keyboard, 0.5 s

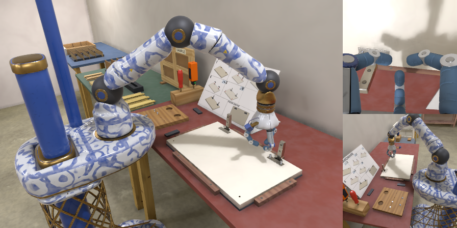R 295 549 814, 1 100 0, -13 0 99, 27, tips 0 -23 133, 18 10 133, -18 10 132. Base. Camera 610, -3 43 90, 100 8 0

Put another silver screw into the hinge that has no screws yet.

> a87 r3 w72 e1 z6 index 1 1 0
